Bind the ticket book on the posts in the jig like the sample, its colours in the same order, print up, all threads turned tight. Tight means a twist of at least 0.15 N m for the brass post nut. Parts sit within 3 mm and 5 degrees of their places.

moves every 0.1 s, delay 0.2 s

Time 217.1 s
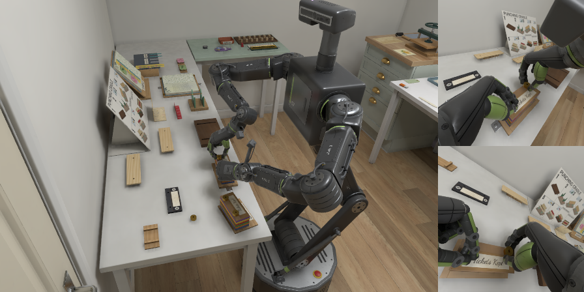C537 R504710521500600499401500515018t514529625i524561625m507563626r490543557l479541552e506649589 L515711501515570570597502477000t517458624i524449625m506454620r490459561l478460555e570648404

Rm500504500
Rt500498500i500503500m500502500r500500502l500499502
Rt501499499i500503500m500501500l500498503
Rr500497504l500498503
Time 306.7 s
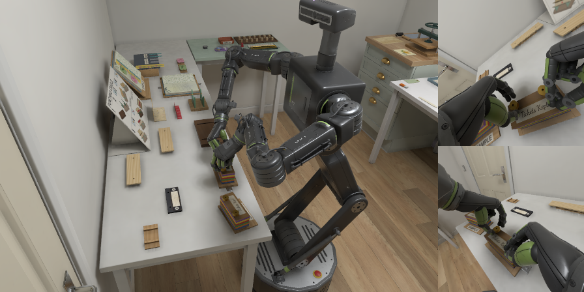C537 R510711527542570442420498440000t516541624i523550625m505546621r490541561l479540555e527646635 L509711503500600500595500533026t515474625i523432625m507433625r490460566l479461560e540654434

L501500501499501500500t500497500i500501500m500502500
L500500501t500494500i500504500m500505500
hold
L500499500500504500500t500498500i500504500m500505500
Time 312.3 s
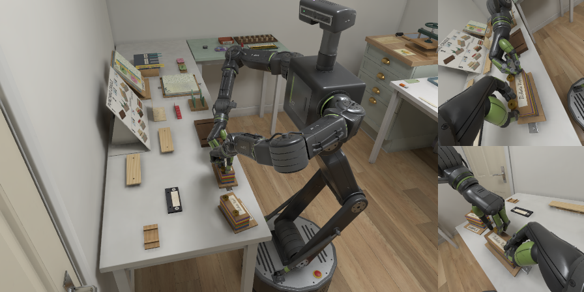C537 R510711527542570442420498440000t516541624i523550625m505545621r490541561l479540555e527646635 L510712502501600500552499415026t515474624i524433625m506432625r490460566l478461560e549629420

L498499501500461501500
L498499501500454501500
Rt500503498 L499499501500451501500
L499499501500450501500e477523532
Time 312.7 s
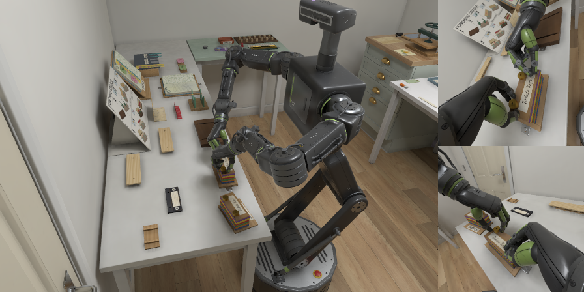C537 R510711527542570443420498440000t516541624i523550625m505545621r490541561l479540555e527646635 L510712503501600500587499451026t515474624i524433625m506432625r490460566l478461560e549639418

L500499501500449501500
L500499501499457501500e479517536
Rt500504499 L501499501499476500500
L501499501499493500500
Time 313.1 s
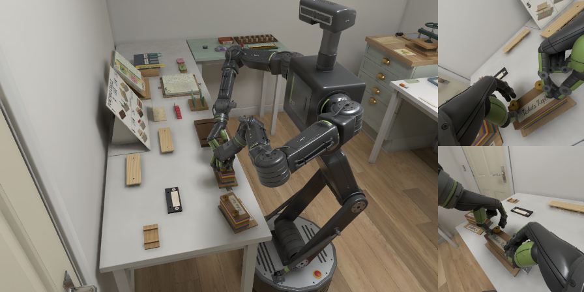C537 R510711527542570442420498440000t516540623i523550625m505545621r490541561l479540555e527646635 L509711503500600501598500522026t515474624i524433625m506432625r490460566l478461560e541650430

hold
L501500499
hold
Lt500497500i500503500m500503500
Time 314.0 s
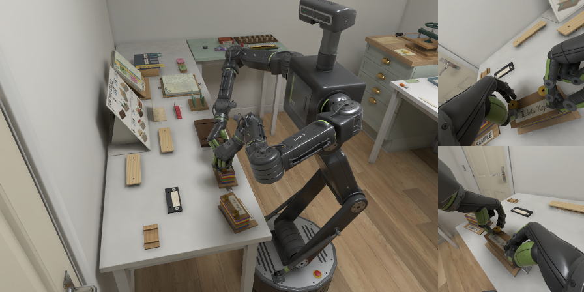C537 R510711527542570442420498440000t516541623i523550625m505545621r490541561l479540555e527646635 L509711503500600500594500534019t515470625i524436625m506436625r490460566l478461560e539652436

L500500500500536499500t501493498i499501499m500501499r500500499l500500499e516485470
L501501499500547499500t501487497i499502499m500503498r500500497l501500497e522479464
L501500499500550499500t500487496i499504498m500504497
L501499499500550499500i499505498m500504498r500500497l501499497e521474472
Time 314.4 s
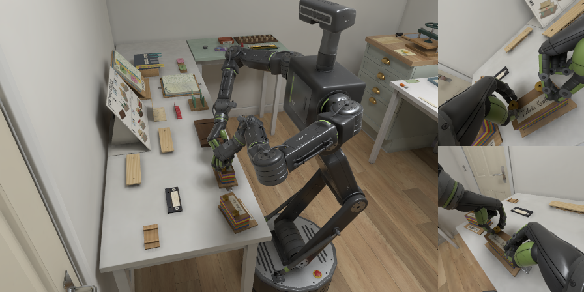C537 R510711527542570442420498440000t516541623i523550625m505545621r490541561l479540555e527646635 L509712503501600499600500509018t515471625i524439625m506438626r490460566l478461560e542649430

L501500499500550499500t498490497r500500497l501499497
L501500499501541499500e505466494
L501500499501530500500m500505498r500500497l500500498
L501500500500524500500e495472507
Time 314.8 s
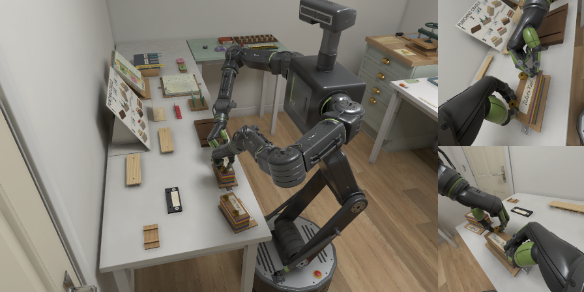C537 R510711527542570442420498440000t516541624i523550625m505545621r490541561l479540555e527646635 L509712503501600499575499434015t516468624i523438625m506437625r490460561l479460555e549635418

L501500500500523499500r500499497l500500498
L501499500500522498500
L501499500500522499500e499503500
L501499500501523500500m500506498r500499498l500499499e503527493
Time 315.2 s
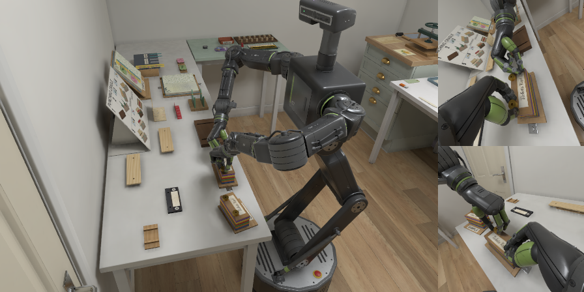C537 R510711527542570442420498440000t516541624i523550625m505545621r490541561l479540555e527646635 L509711502500600499547499412015t515468624i523438625m506437625r490459558l479460553e547624422

L502499500501523499500e504535492
L502499500500523499500e503535496
L501498500500530500500i500505499r499499499l500499499e498534503
L501498499501541500500
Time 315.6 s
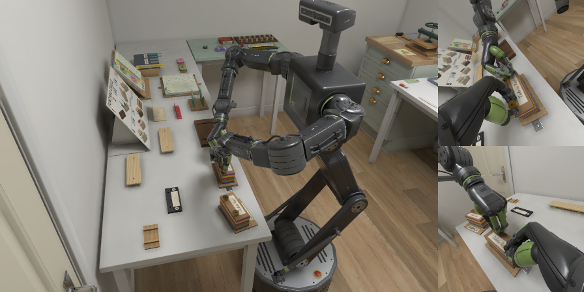C537 R510711526542570442420498440000t516541624i523550625m505545621r490541561l479540555e527646635 L509712502500600499520499402016t515468624i523439625m506437625r490458556l479459552e548633420

L500498499501549499500t500492498i500504499
L500498500500551499500t500494498i499502499m500505498
L500498500500551500500e474504539
L500498500500551500500
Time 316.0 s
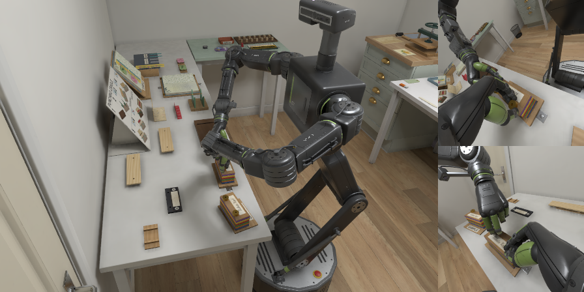C537 R510711527542570442420498440000t516541624i523550625m505545621r490541561l479540555e527646635 L509712502500600500465500406015t515468624i524439625m506437625r490457556l478458551e544645426

L499498500500550500500t499492498e478497542
L499498500500550500500t499490497i500504499e480491542
L499498500500550500500t499489497m500505498
L500498500499550500500t499490497e487490537
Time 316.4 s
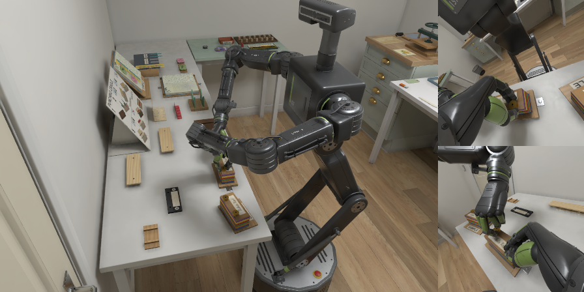C537 R510711526542570442420498440000t516541624i523550625m505545621r490541561l479540555e527646635 L508712502500600500410500456016t515469624i523439625m506438625r490457556l478458551e534646443

L500498500499538500500t499495499i499502499m500502499
L500498500499518500500t500501500i499500500m500499500
Lt500503500i500498500m500497500
Lt499503500i500497500m500497500
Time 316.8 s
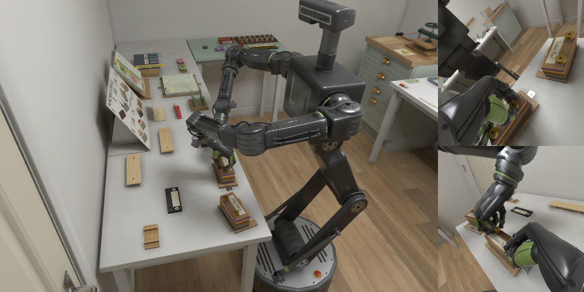C537 R510711527542570442420498440000t516541624i523550625m505545621r490541561l479540555e527646635 L508712502501600500402500522016t516469624i524438625m506438625r490457556l478458551e529643457

L500500499
Li500498500m500498500r500501502l500501501
Lt500501500r500501504l500501504
Lt500502500i500498500m500498500r500502507l500501503
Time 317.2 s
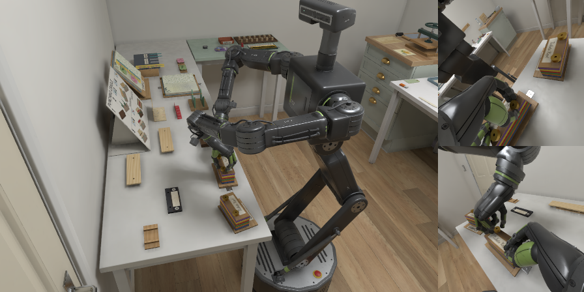C537 R510711527542570442420498440000t516541623i523550625m505545621r490541561l479540555e527646635 L508711502500600500403500525023t515472624i524435625m506434625r490458556l478458551e529643458

Li500498500l501501505
L501499499500487500500r500500504
L501499499500466501500r500500502l500500503
L501500498500452501500r500500502l500500502e510504467
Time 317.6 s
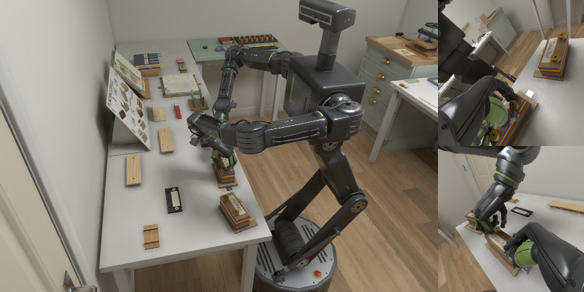C537 R510711527542570442420498440000t516541623i523550625m505545621r490541561l479540555e527646635 L508711502500600499403500523026t515474624i524433625m506432625r490460563l478460556e529643458

L502500498500448501500r500500502
L502499499500449501500i500499500l501500501e518501458
L502499500501448500500l501500501
L502499500501448500500e525497457
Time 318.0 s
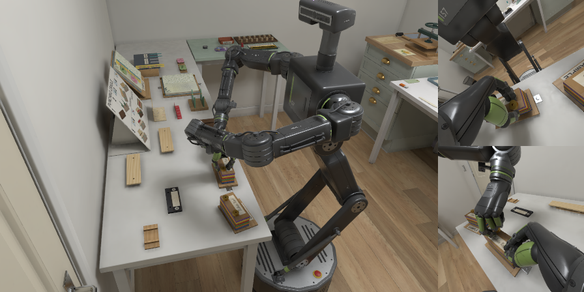C537 R510711527542570442420498440000t516541623i523550625m505545621r490541561l479540555e527646635 L508712502500600499410499456027t515474624i524433625m506432625r490460565l478460558e533644445

L502500500500448501500l500501501
L502500501500450501500
L502500501500454501500e520484474
L501500501500460501500e512472484
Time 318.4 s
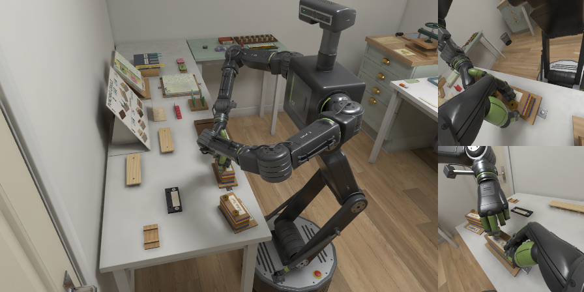C537 R510711527542570442420498440000t516541624i523550625m505545621r490541561l479540555e527646635 L509712502500600499467499406027t515474624i524432625m506432625r490459566l479461560e542643428

L500500501500467500500
L500499501500474500500
L500500501500477501500
L500500501500478501500e497475506
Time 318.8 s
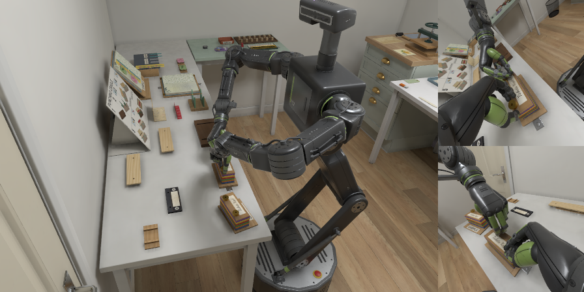C537 R510711527542570442420498440000t516541623i523550625m505545621r490541561l479540555e527646635 L509712502500600499521499402027t515474624i524432625m506432625r490459566l478461560e548634420

L500500501500478500500
L500499500500476500500
L500499500500473501500
L499499500500473501500
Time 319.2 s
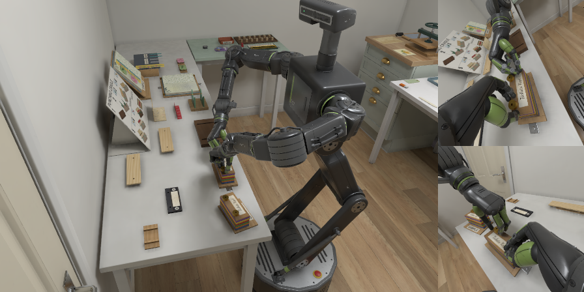C537 R510711527542570442420498440000t516541623i523550625m505545621r490541561l479540555e527646635 L509712503500600499551499414027t515474624i524432625m506432625r490459566l478461560e547625421

L498499500500469501500
L498499500500460501500
L499498501500451501500e485528518
L499498501500448501500
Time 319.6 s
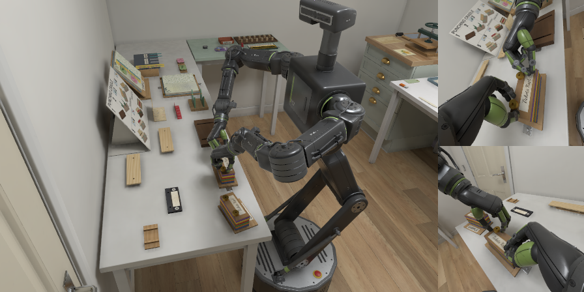C537 R510711526542570443420498440000t516541624i523550625m505545621r490541561l479540555e527646635 L509712503501600499588499452027t515474624i524432625m506432625r490459566l478461560e548639420

L500499502500447502500e474523538
L500500501500448501500
L500499501499457500500e481518537
L501499501499476500500
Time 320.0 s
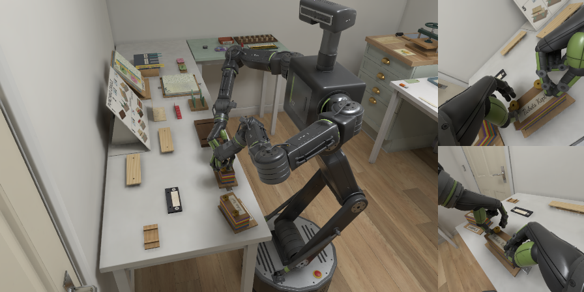C537 R510711527542570442420498440000t516541623i523550625m505545621r490541561l479540555e527646635 L509711503500600501598500518027t515474624i524432625m506432625r490459566l478461560e541647430

hold
hold
hold
L501501500
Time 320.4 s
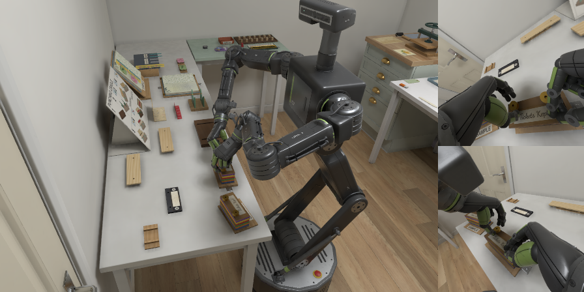C537 R510711527542570442420498440000t516541623i523550625m505545621r490541561l479540555e527646635 L509711503500600500588500547027t515474624i524432625m506432625r490459566l478461560e537652439

hold
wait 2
Lt500496500i500504500m500504500
hold
Lt500496500i500504500m500504500
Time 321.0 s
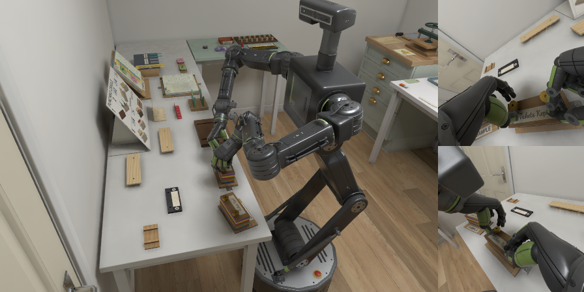C537 R510711527542570442420498440000t516541623i523550625m505545621r490541561l479540555e527646635 L509712503500600500588500547027t515474624i524432625m506432625r490459566l478461560e537652440

Lt500501500i500504500m500505500
Li500504500
Li500504500m500502500
Li500504500m500499500
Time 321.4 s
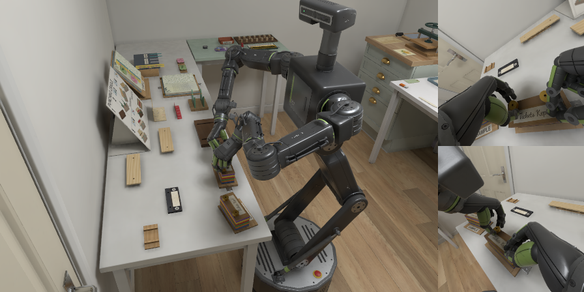C537 R510711527542570442420498440000t516541623i523550625m505545621r490541561l479540555e527646635 L509712503500600500588500547020t515471624i524437625m506437625r490459566l478461560e537652440

L501500500500503500500i500504500
L501500500500515500500t500496499i499501499m500502499
L501500500500528499500t501491498i499502499m500505498r500500498l501499498e510486477
L501499499500534499500t501490498i499503499m500506498r500500497
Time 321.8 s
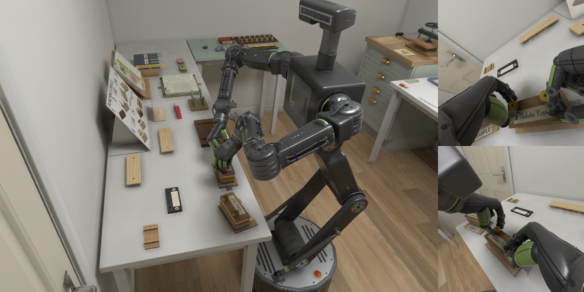C537 R510711527542570442420498440000t516541623i523550625m505545621r490541561l479540555e527646635 L509712503500600500590500543019t515473624i524441626m506437626r490459566l478461560e537652439

L501499500500535500500t500490497i499505498r500500497l501499497e516484471
L500499500500535500500i499506498m500505498r500500497
L500499500500536500500t499489497i499507498m500506498r500500497l500500498e517483476
L500499501500536499500t499487497m500507498r500500497l500500498
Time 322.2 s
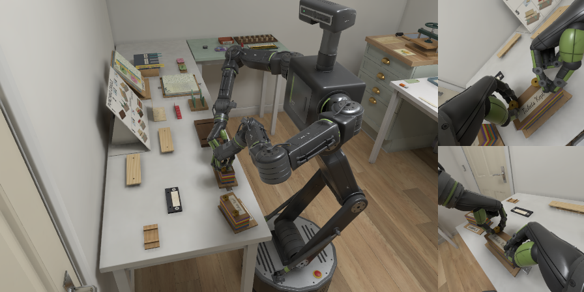C537 R510711527542570442420498440000t516541623i523550625m505545621r490541561l479540555e527646635 L509712503500600499600500494016t517470624i524440625m506439625r490459563l479460557e542646429

L500500501500536499500t499486496m500507497r500500497l500500498
L501500501500536499500r500499497l500499498e507478490
L501500501500535499500t498486496l500499498
L501500501501531499500e497469505
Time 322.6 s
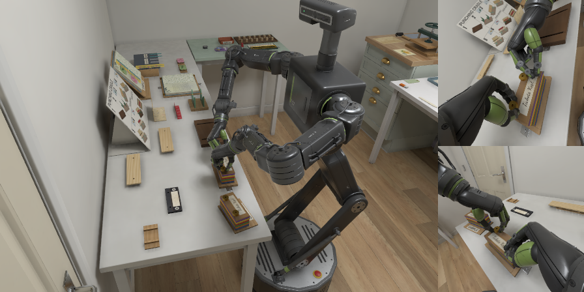C537 R510711526542570442420498440000t516541623i523550625m505545621r490541561l479540555e527646635 L509712503500600499582499443015t517470624i524441625m506439625r490459559l479460554e548639420

L501500501501526499500r500499498l500499498
L502500501500523499500
L501500501500522500500e494486510
L501500501500522500500e500510498
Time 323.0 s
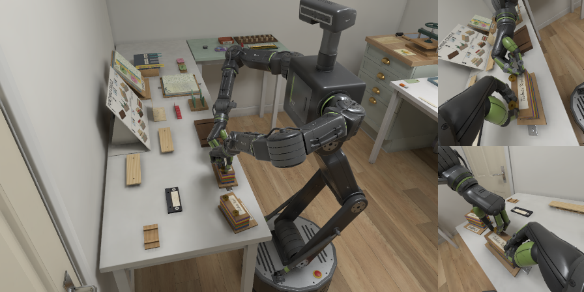C537 R510711526542570442420498440000t516541623i523550625m505545621r490541561l479540555e527646635 L509712503501600499548499412014t516470624i524442625m506439625r490458557l478458552e546623423

L501499502501521499500e504530490
L501499501501519499500
L501499501501511500500
L501499502500504500500t498485496i499503499r500499499
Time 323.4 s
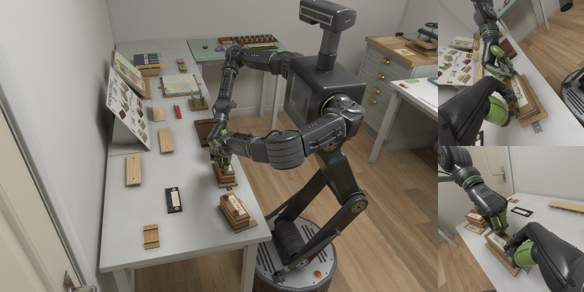C537 R510711526542571443420498440000t516541624i523550625m505545621r490541561l479540555e527646635 L509712503500600500521500402014t516470624i524443625m506440625r490458556l478458551e547631421

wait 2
Lt498490497i500502499m500504499
Lt500498500i500501500m500501500
Lt500502500i500499500m500499500
Lt500503500i500496500m500496500
Lt500504500i500495500m500495500
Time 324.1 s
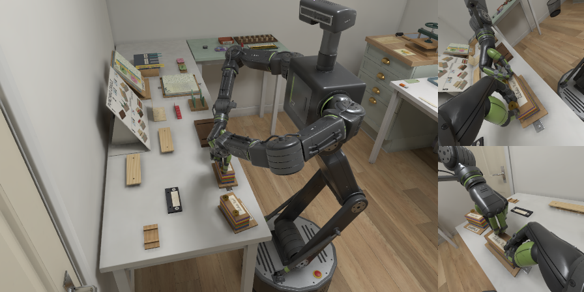C537 R510711526542570442420498440000t516541624i523550625m505545621r490541561l479540555e527646635 L509712503500600500518500402016t516471624i524442625m507439625r490457556l478458551e547632421

Lm500496500
Li500498500
Lt499499500i500496500m500498500r500501502l500500502
Li500495500m500498500r500502506l501502505
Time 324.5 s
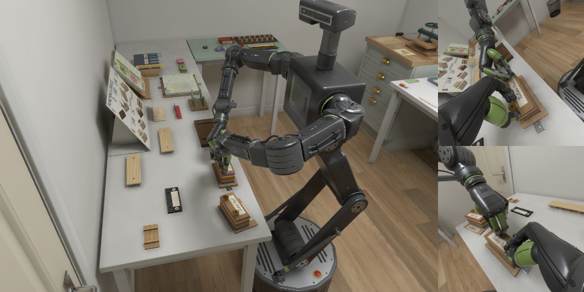C537 R510711526542570442420498440000t516541624i523550625m505545621r490541561l479540555e527646635 L509712503500600500518500402025t516476625i523438625m507435625r490457556l478458551e547632421

Lr500501504l500501503
Li500498501r500501507l501502505
hold
Lr500501503
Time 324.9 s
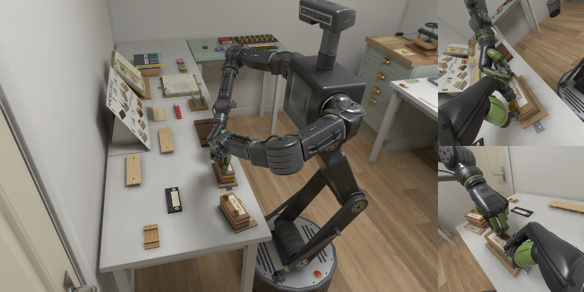C537 R510711526542570442420498440000t516541624i523550625m505545621r490541561l479540555e527646635 L509712503500600500518500402027t516475625i523433625m507432625r490459560l478460555e547632421

Lr500500501l500500501
hold
Le502507497
Le504516494
Le507523493
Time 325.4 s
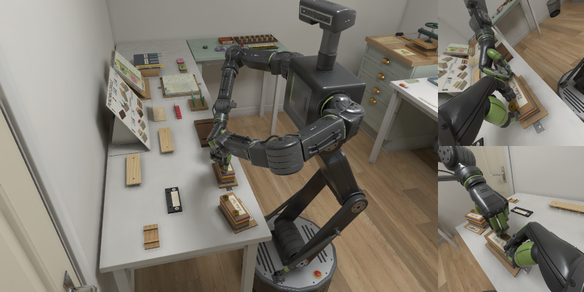C537 R510711526542570442420498440000t516541624i523550625m505545621r490541561l479540555e527646635 L509712503500600500518500402028t516475625i524432626m507432625r490460565l479461559e547632421

Le508528493
Le507527496
Le508529497
Lr500500501l500500501e508528498
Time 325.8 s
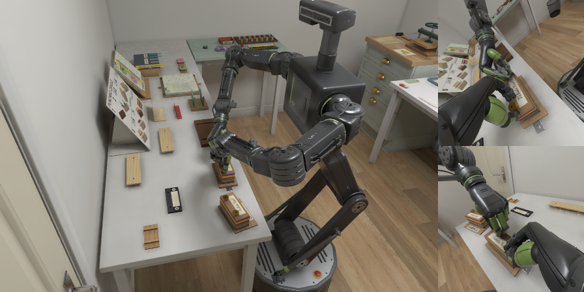C537 R510711527542570442420498440000t516541623i523550625m505545621r490541561l479540555e527646635 L509712504500600500518500402028t515475625i523432626m507432625r490460565l478461559e550644418

L500500499e507525500
Le505516500
L500499500
hold
